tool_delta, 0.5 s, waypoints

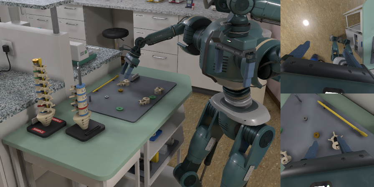R -108 749 1787, -46 87 -18, -35 0 94, 63. L 257 378 880, 0 100 0, -46 0 89, 110. Base. Camera 1639, -1 44 90, 100 2 0

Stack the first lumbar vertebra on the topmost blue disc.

R475532504504498492500 L500500500 B500500500
